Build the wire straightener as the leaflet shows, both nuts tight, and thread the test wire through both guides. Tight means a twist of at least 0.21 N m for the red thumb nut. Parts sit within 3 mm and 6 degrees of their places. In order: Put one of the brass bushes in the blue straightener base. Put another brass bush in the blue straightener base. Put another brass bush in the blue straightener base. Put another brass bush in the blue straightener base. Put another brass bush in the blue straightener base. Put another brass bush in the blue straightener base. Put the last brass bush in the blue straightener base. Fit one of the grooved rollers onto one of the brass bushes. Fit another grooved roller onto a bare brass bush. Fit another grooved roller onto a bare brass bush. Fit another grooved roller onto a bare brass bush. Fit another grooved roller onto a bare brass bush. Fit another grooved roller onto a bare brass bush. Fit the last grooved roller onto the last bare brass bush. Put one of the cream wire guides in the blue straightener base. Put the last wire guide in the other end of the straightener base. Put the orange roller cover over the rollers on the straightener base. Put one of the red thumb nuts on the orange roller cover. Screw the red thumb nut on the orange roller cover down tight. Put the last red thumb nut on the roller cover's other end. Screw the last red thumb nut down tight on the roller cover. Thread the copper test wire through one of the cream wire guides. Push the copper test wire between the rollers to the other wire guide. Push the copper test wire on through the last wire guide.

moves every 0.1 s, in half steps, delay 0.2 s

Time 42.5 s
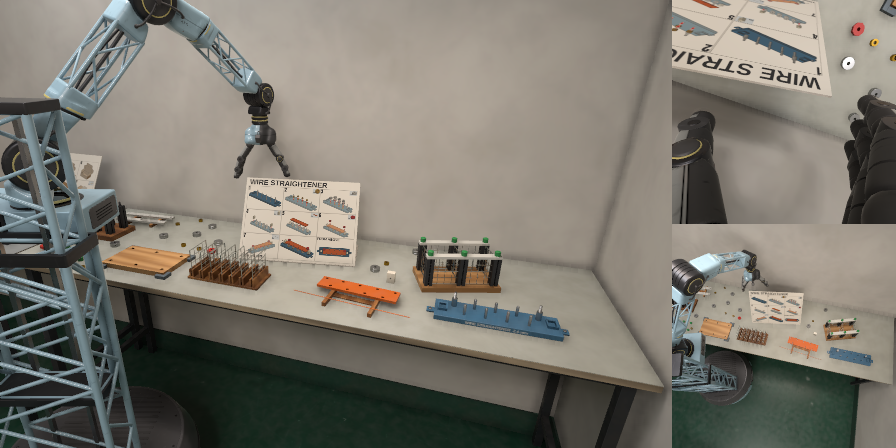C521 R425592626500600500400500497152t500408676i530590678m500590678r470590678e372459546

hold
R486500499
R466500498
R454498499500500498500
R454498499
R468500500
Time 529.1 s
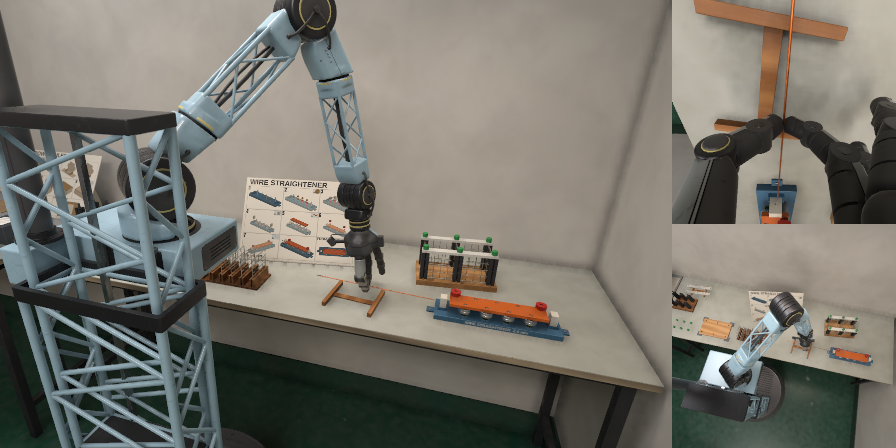C521 R519649518514599496528500596000t500488675i530602674m500508677r470595676e477470508

R507502492498498496500
R509504489498498496500
R509504489498498496500
R506502494
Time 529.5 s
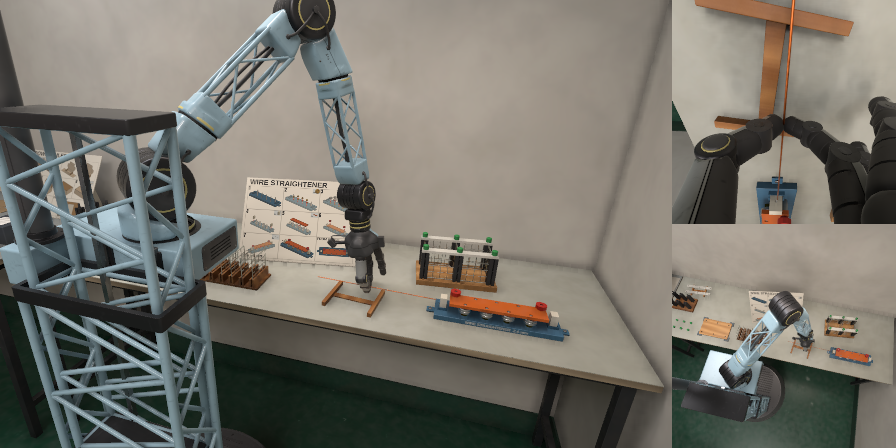C521 R521649517515599496527500596000t500488675i530600674m500508677r470595676e476471509

hold
hold
hold
hold
R500500498
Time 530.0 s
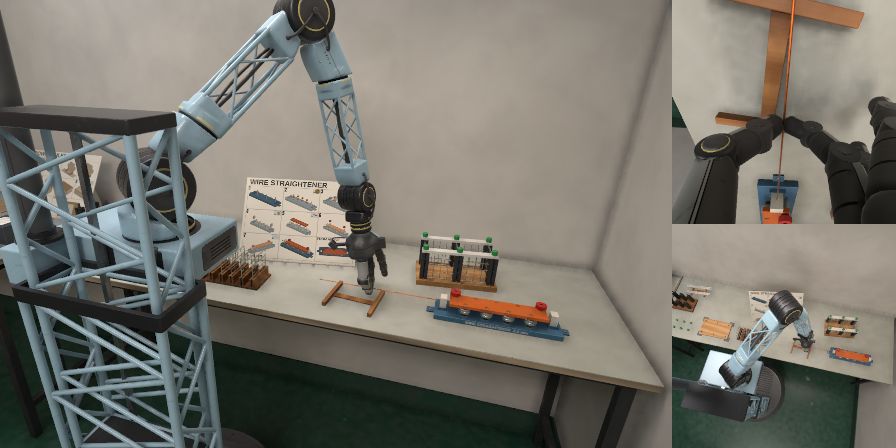C521 R522649516517599495526500596000t500488675i530600674m500508677r470595676e476471510

hold
R500500498
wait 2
R500502500
R502504500
R504504500
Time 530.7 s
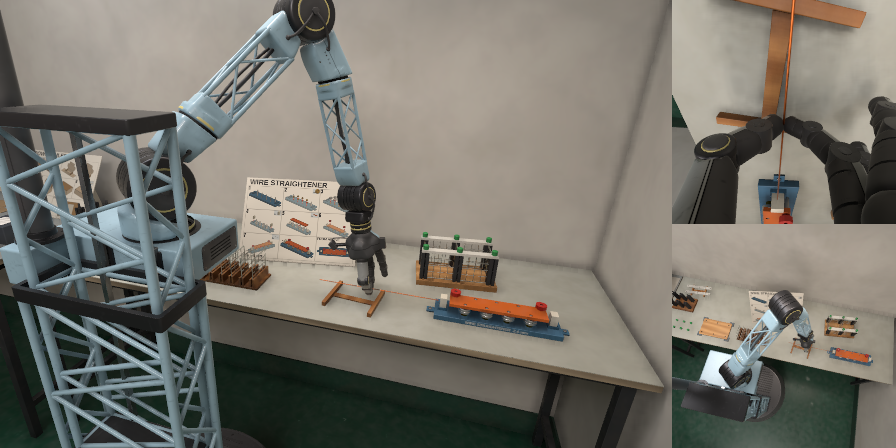C521 R522650516517599495526500596000t500488675i530600674m500508677r470595676e476471510

R504502500
R504502500
R504502498
R504502498
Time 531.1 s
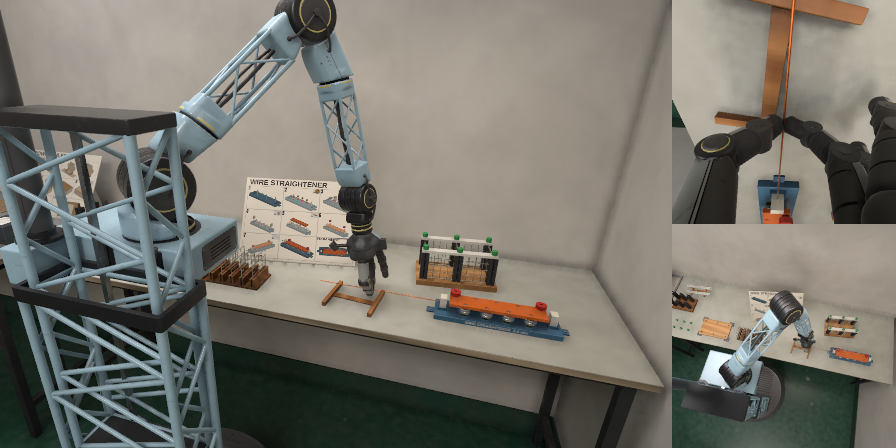C521 R522650516516599495526500596000t500488675i530600674m500508677r470595676e477472510

R506500500
R512500497i500499500m500492497
R516502495
R520502495i500498501
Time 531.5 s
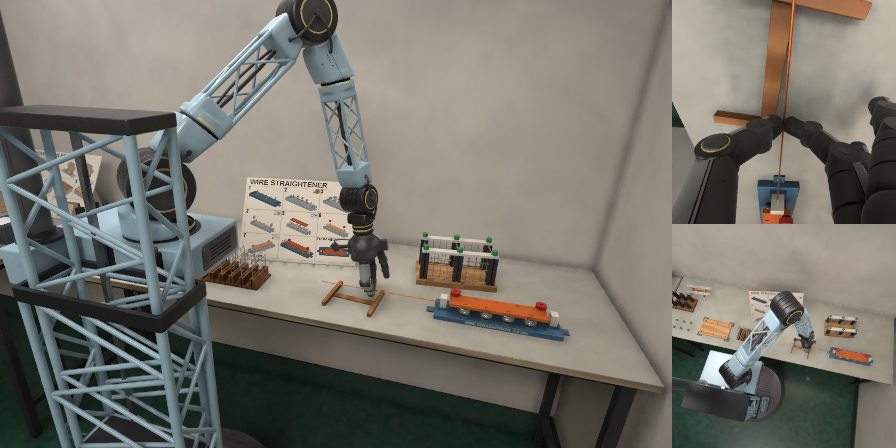C521 R524651515516599495526500596000t500488675i530600674m500509677r470595676e478473510

R524500494i500497501m500491496
R533498490
R547500485
R557500482i500498501
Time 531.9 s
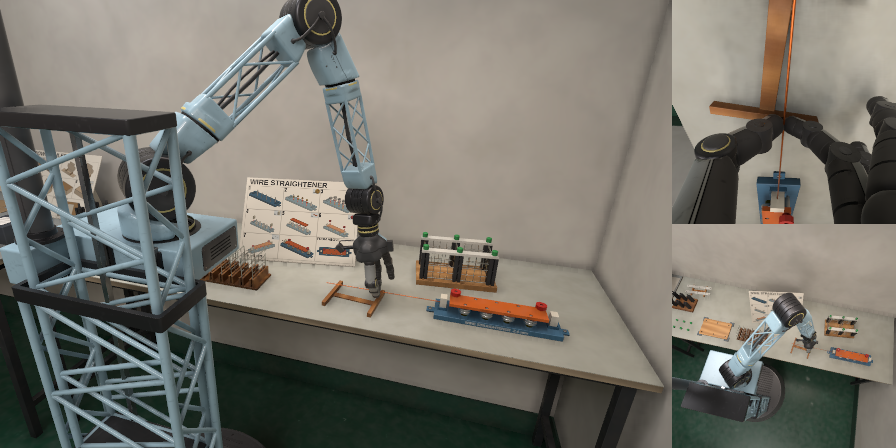C521 R528651514516599495526501596000t500488675i530597676m500509678r470595676e481474506

R561500482
R559500482
R559500482
R559498482502500498500
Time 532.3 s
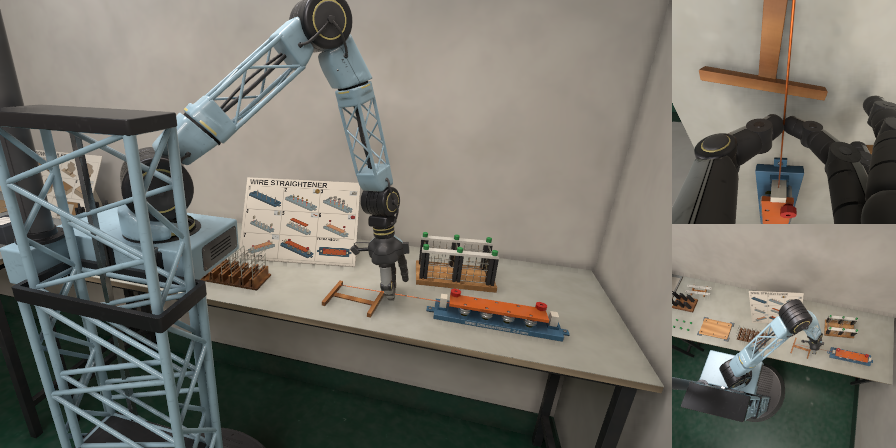C521 R541651510516599495526501596000t500488675i530595676m500509678r470595676e488477498

R561498480
R561500482
R559500482
R555498484
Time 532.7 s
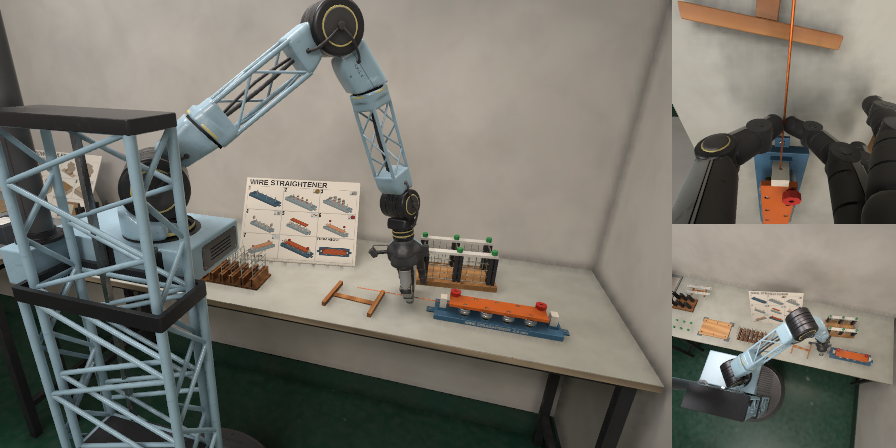C521 R554651507517598496526500596000t500488675i530594677m500509678r470595676e495480490

R549500483
R537500488
R524500494
R512498497
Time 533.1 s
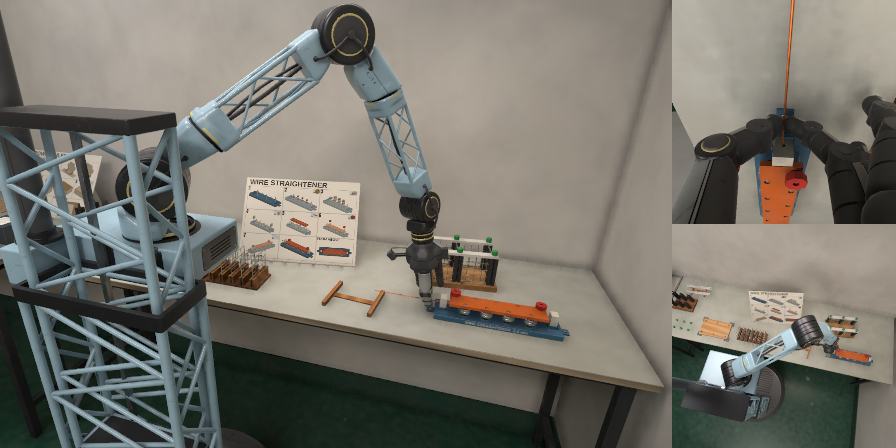C521 R566651503517599496526500596000t500488675i530594677m500509678r470595676e499484484

hold
hold
Rt500503499m500495499
Rt500501500m500499500
Rt500499500m500501500
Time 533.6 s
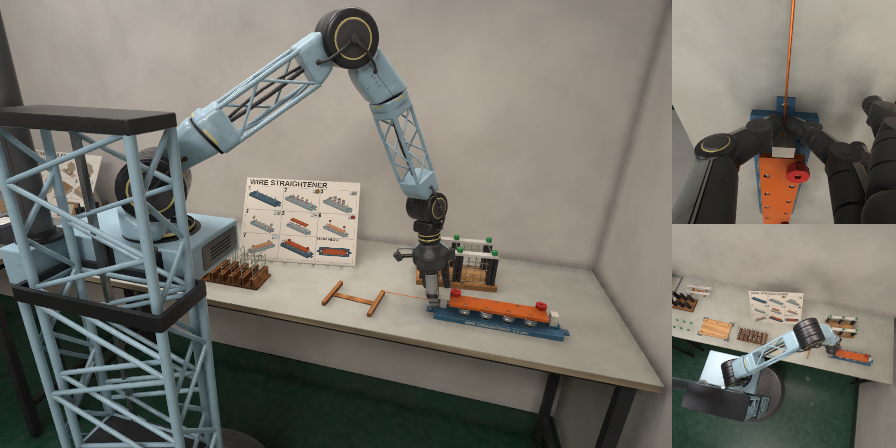C521 R568651503517599496526500596000t500488675i530594677m500509678r470595676e500484484

hold
Rt500498500m500500499
Rt500498500m500501499
Rt500493500i500502499m500505499r500502499
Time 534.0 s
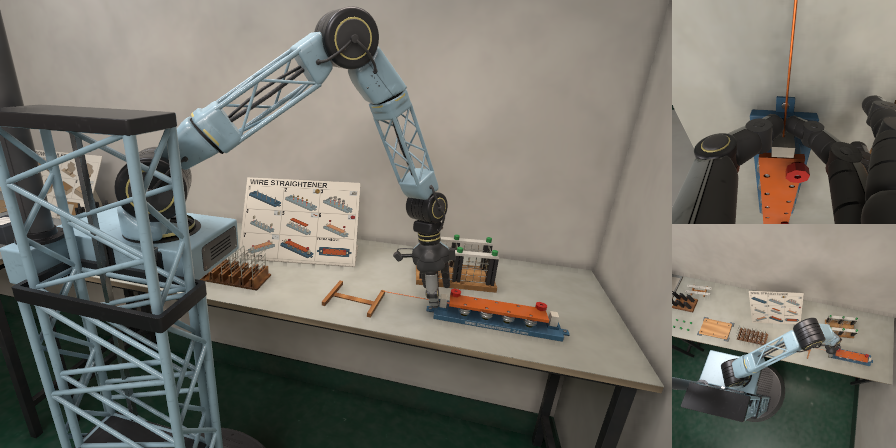C521 R568651503517598496526500596000t500488675i530594677m500511678r470595676e500484484

Rt500490501i500516491m500508500r500515492
Rt500489501i500522487r500520489
Rt500493501i500522486m500503501r500519488
R486500503498500498500t500499500i500514490r500514490
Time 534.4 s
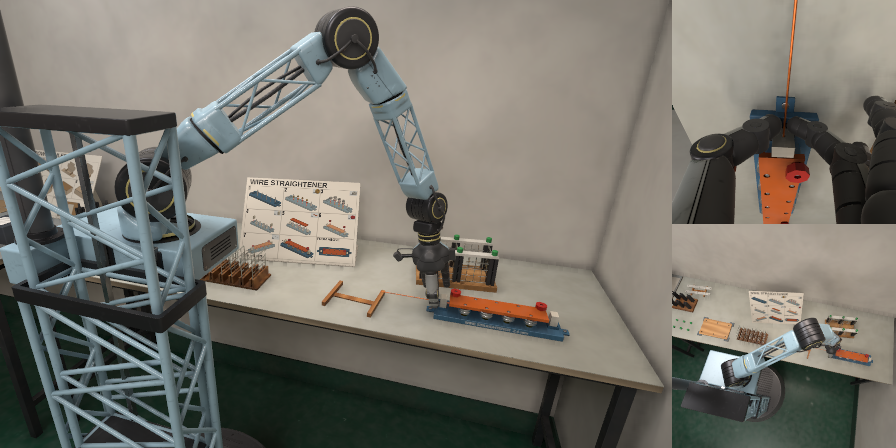C521 R568651503517598496526500596012t500481675i530604672m500517678r470604672e500484484

R467500510498500494500t500502500i500508493r500510492
R451500517497500490500i500505496r500507494
R445500518497500488500e457480573
R445500516495500488500e453484579
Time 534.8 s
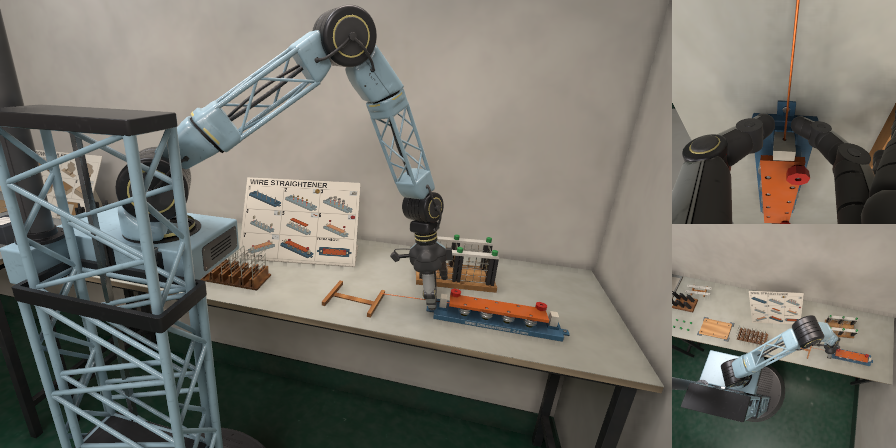C521 R563651504520598495526500596017t500478676i530622659m500518678r470622659e495482492

R447500515495500490500e449490585
R451500517497500492500
R465500512498500494500
hold
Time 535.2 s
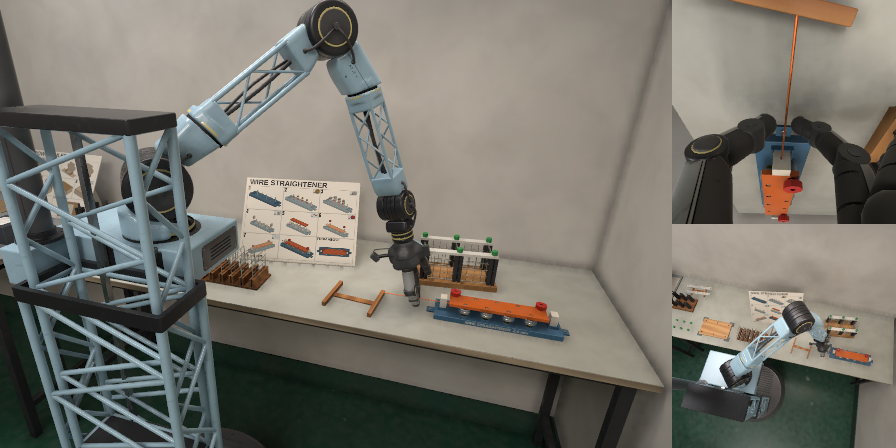C521 R552651507528596493526499596016t500479676i530624657m500518678r470624657e485479508

R498500500
hold
hold
hold
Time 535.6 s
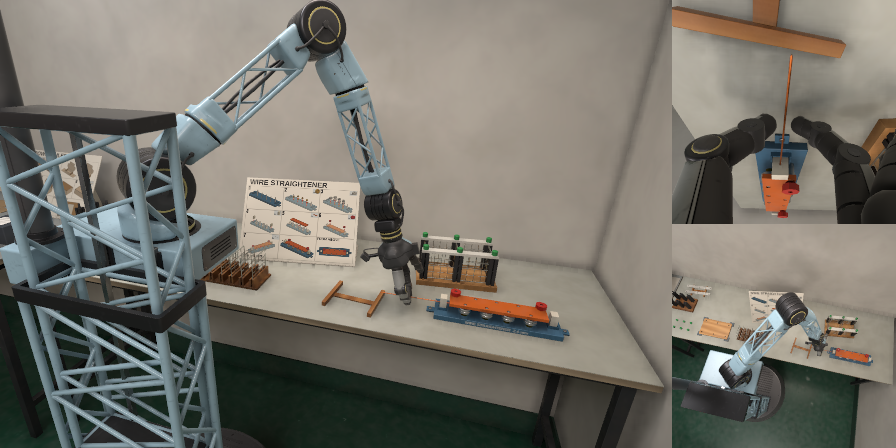C521 R549651508529595492526500596016t500479676i530624657m500518678r470624657e483479512

hold
R482500505
R461498513
R443498518
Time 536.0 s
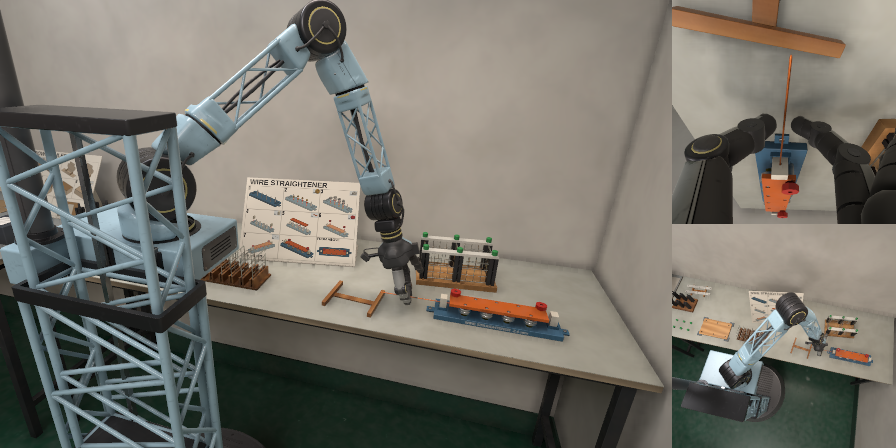C521 R549651508529595492526500596016t500479676i530624657m500518678r470624657e482479513

R435498518
R443500516
R459500513
R480500507
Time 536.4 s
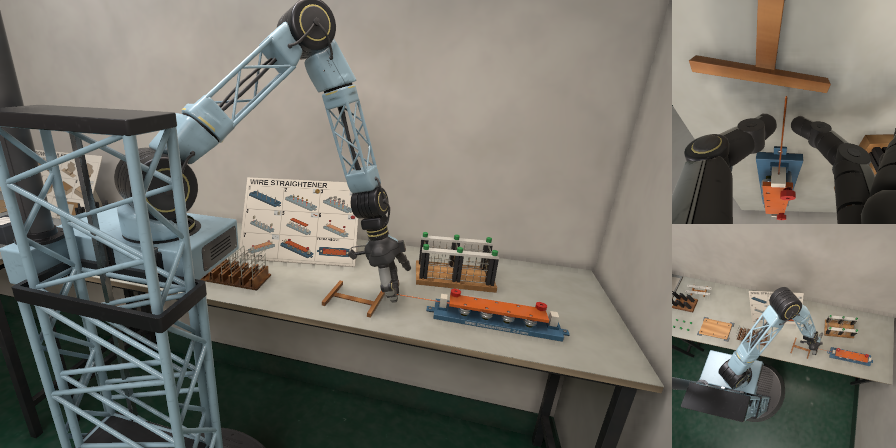C521 R536651512529595492526500597016t500479676i530624657m500518678r470624657e473477522

hold
R500500500
hold
hold
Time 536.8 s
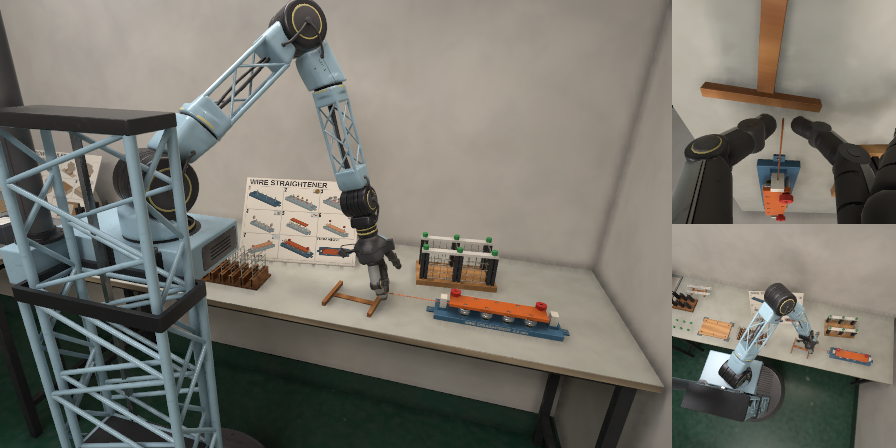C521 R532651513529595492526500596016t500479676i530624657m500518678r470624657e471477524

R500502498
hold
R502502498
hold
hold
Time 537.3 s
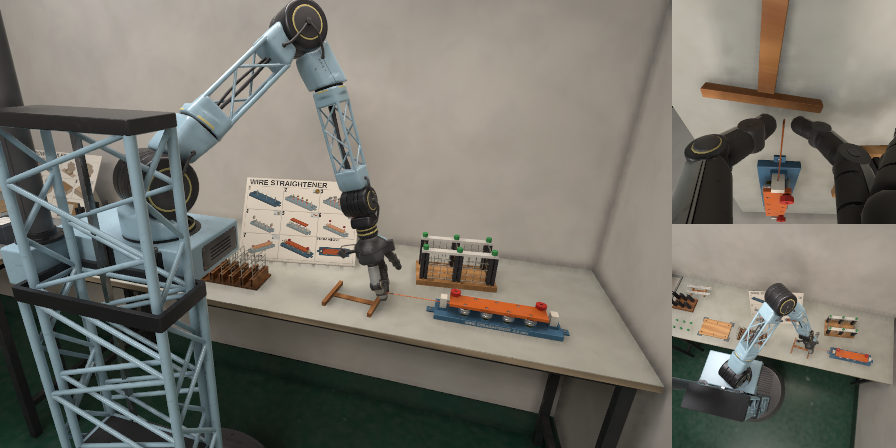C521 R533651513529595492526500596016t500479676i530624657m500518678r470624657e471477524

hold
Rt500503500m500496500
Rt500504500m500495500
Rt500504500m500494500
Rt500504500m500494500
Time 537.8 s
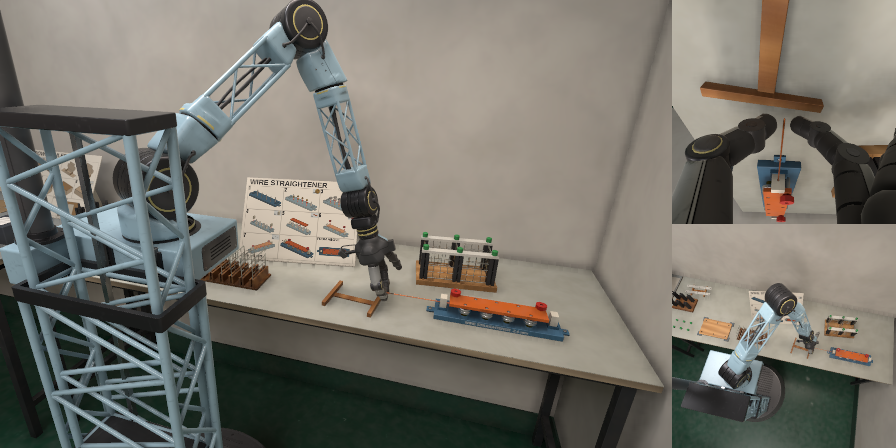C521 R533651513529595492526500596011t500481676i530624657m500516678r470624657e471477524

Rt500504500m500494499
Rt500504500m500494499
Rt500504500m500496500
Rt500501500m500499500
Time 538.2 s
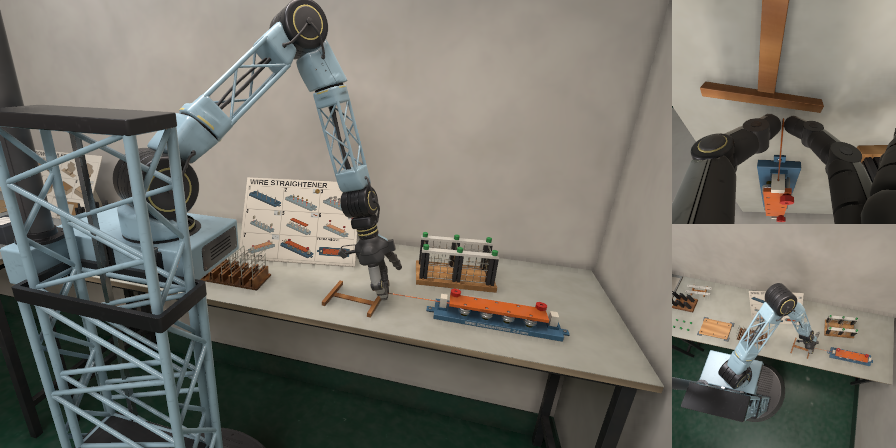C521 R533651513529595492526500596000t500485676i530624657m500509678r470624657e471477524

Rt500503498i500498501m500495497r500497503
Ri500495504m500494497r500494505
Rt500504498i500493506m500493497r500493506
Rt500504499i500492506m500494498r500492506
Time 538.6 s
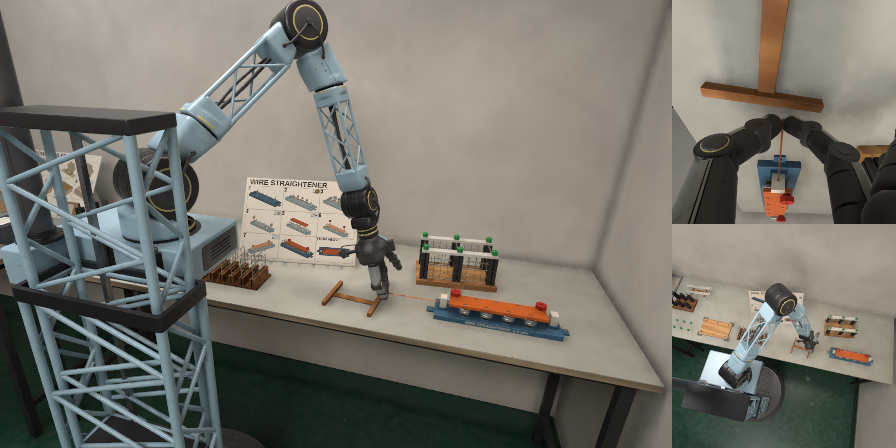C521 R533651513529595492526500596000t500486675i530622659m500508678r470622659e471477524

R508500497i500492506r500492506
R526498492i500493505r500492506
R541500487i500492505r500492505
R551500483
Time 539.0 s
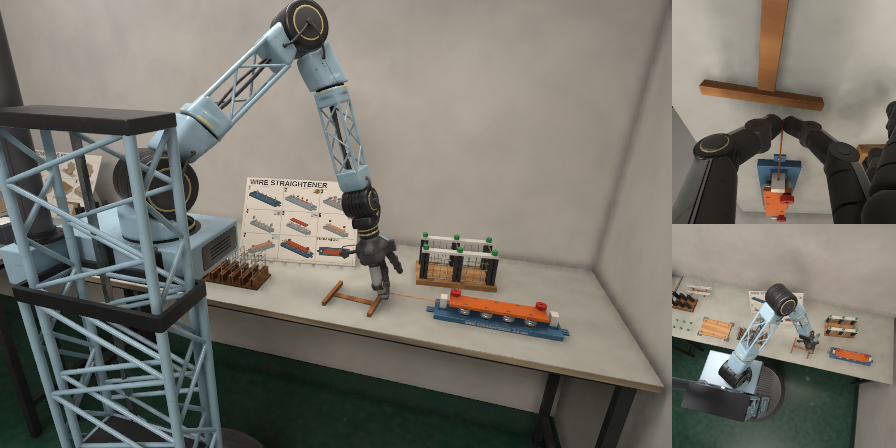C521 R534651512529595492526500596000t500487675i530613666m500508678r470613666e472477524

R555500482
R555498484i500498501r500498501
R549498485
R541498487
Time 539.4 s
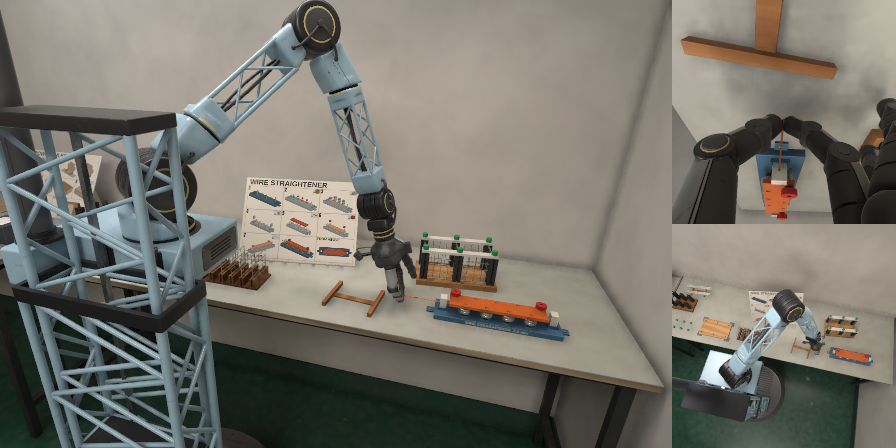C521 R547651509529595492526500596000t500487675i530606670m500508678r470606670e481479514

R528500492
R514500495500500498500
hold
hold
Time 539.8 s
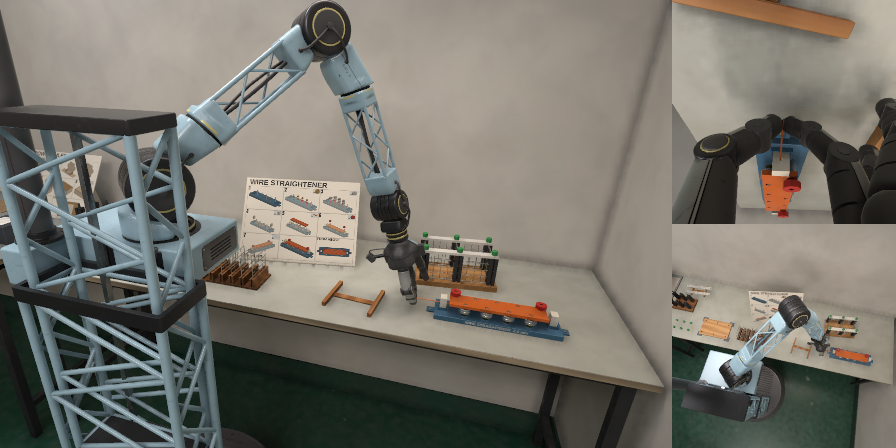C521 R553651507529595492526500596000t500487675i530606670m500508678r470605671e485480509

hold
R506500502
R510500501
R512500499
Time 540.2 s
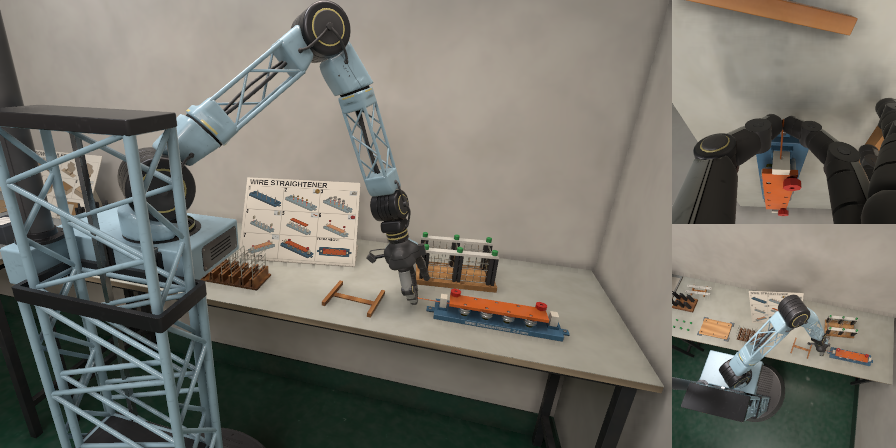C521 R554651507530595492526500596000t500487675i530606670m500508678r470605671e485480510

R510500497
hold
R502500500
hold
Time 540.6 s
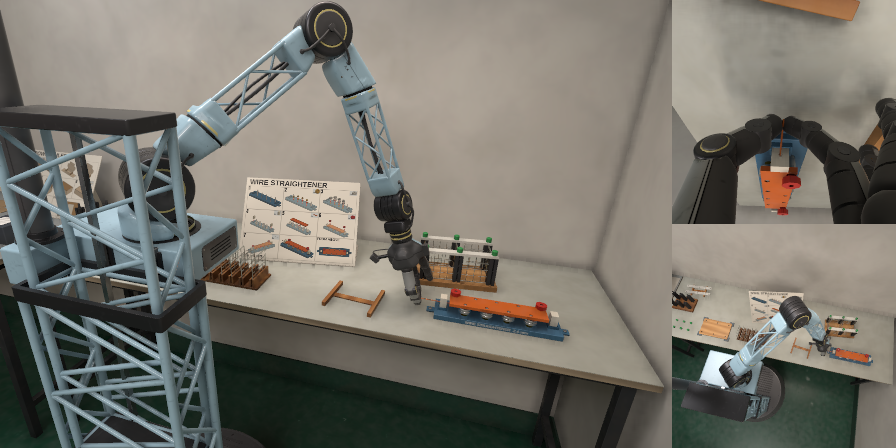C521 R556651507530595492526500596000t500487675i530606670m500508678r470605671e487480508

hold
hold
R502500500
hold
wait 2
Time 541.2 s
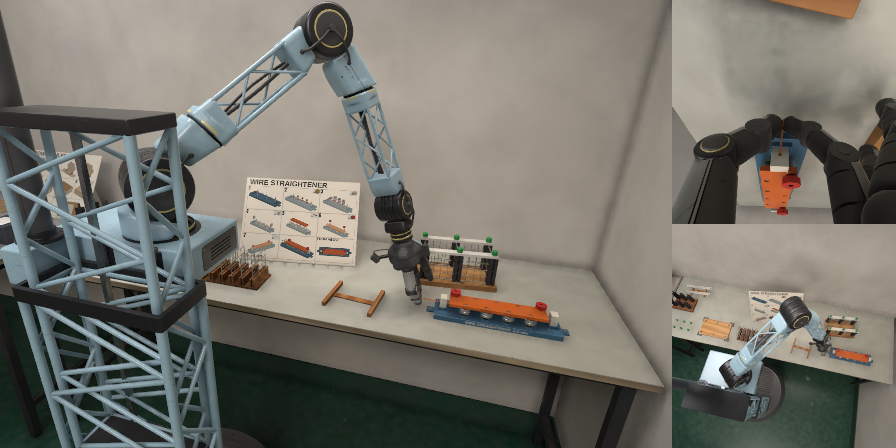C521 R556651507530595492526500596000t500487675i530606670m500508678r470605671e487481508

hold
R502500500
hold
hold
hold
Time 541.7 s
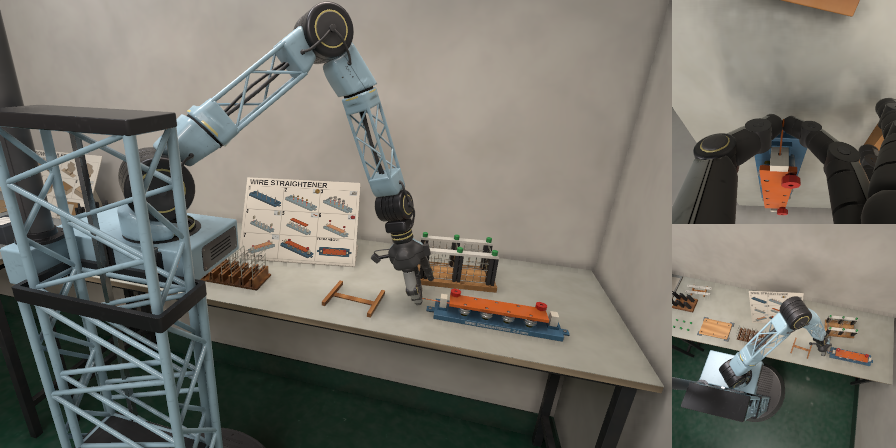C521 R556651507530595492526500596000t500487675i530606670m500508678r470605671e487481508

R502500498
R504500498
R506500498
R508498497
R516498495
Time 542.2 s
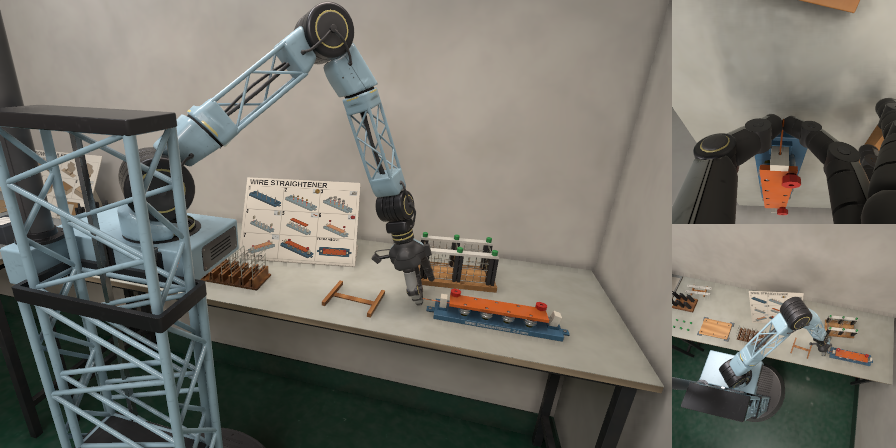C521 R557651506530595492526500596000t500487675i530606670m500508678r470605671e487481507

R524500492
R527500490
R529498490i500502499r500502499
R528498492i500503499r500503498
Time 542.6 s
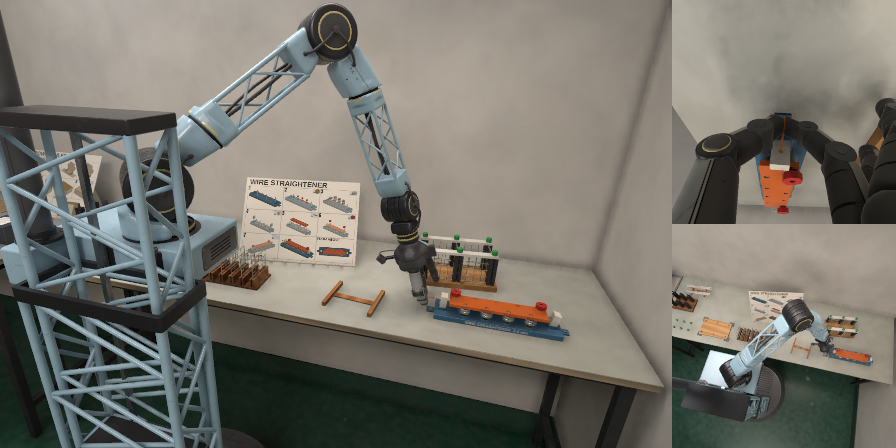C521 R562651505530595492526500596000t500489675i530606670m500503676r470605671e490482504

R526498492i500503498r500504498
R516498497i500502499m500499500
hold
hold
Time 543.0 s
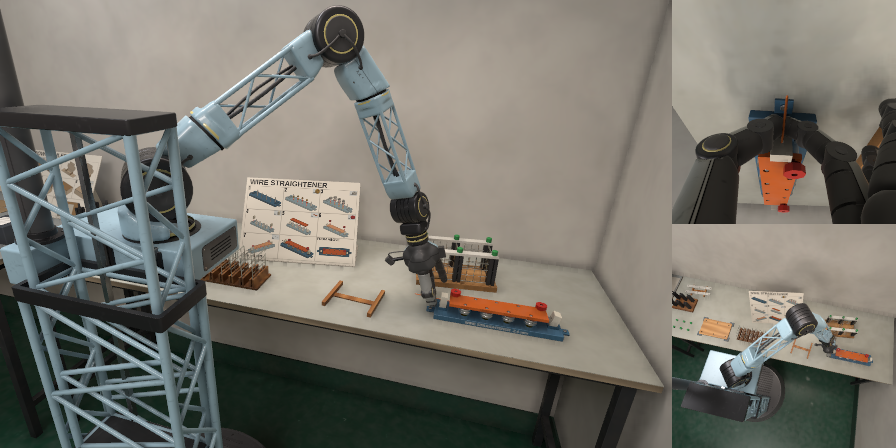C521 R567651503530595492526500596000t500489675i530609669m500504676r470610668e493483500

hold
Rm500498499
hold
hold
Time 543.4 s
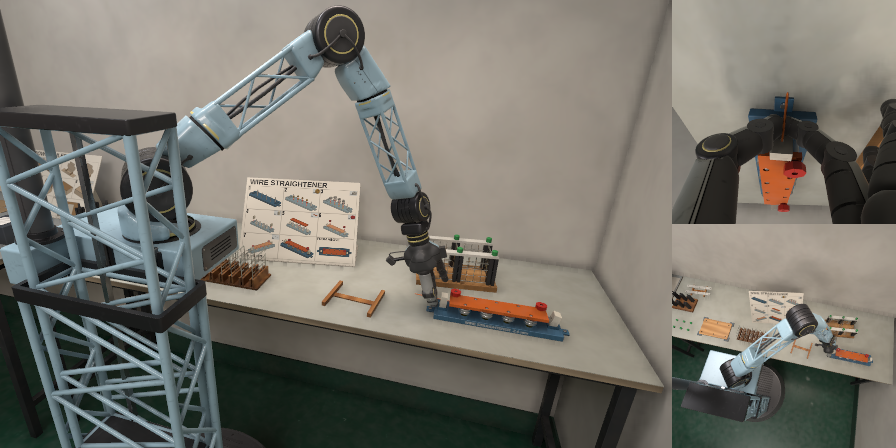C521 R567651503530595492526500596000t500489675i530610668m500504677r470610668e493483500

R500496500
hold
Rt500501500
hold
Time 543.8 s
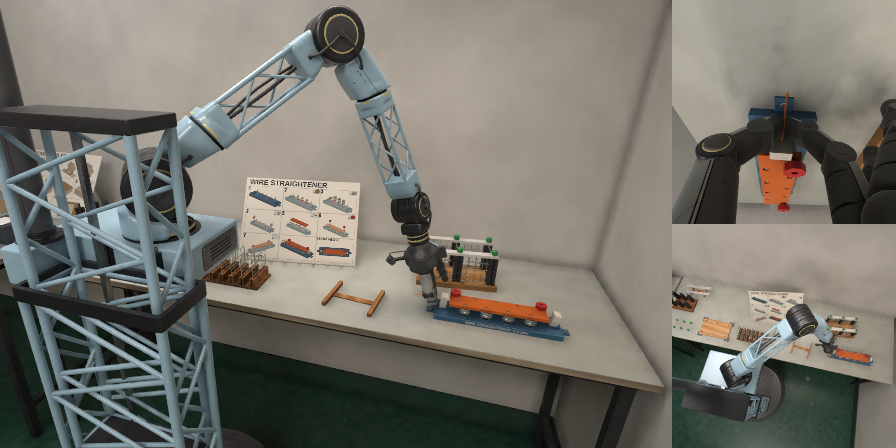C521 R567651503530595492526500596000t500489675i530610668m500504677r470610668e493483500

Rt500501500
Rm500499500
Rt500500499m500501500
Rt500499500
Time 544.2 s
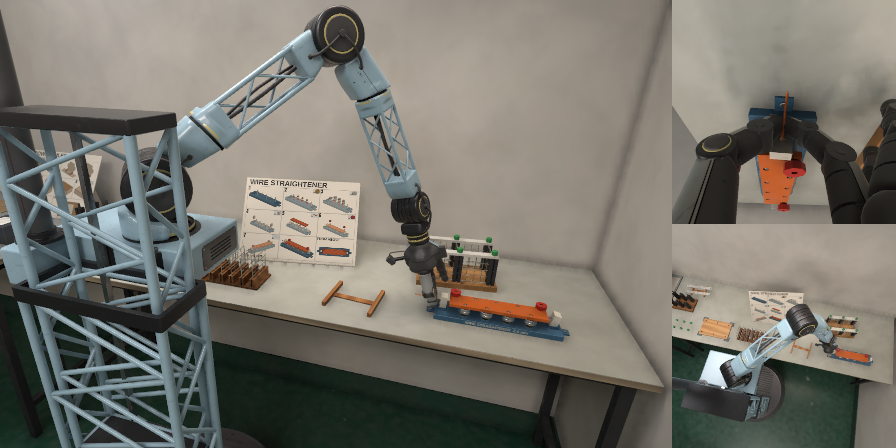C521 R567651504530595492526500596000t500489675i530610668m500504677r470610668e493483500

Rm500501500
Rt500498500m500501500
Rt500496500m500503500
Rt500491500i500505497m500511500r500505497
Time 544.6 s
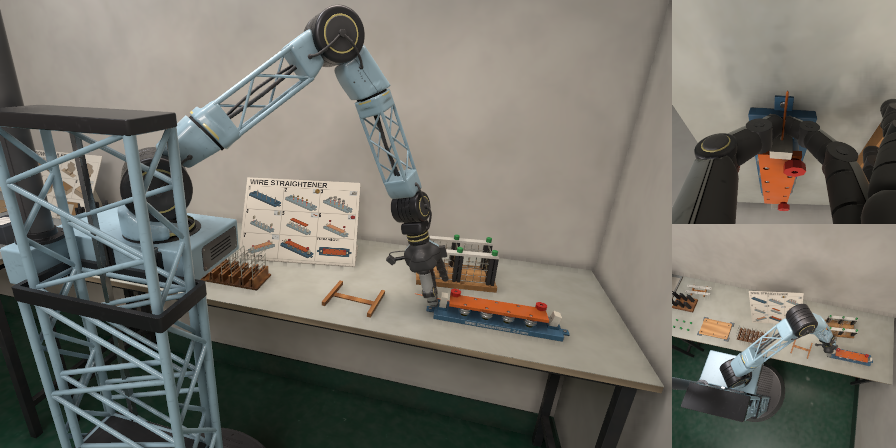C521 R567651503530595492526500596000t500487675i530610668m500506677r470610668e493483500

Rt500491500i500509493m500513500r500509493
Ri500510492m500509500r500510492
Rt500497501i500505496m500504501r500509493
Rt500500501i500504497r500506495
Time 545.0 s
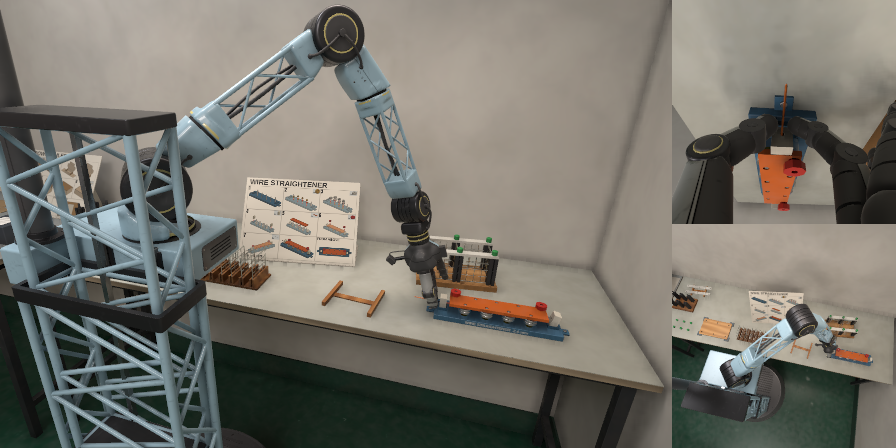C521 R567651504530595492526500596013t500480675i530616664m500516677r470616664e493483500

Ri500505496r500503497
Ri500505496
Ri500505496
Rr500501499
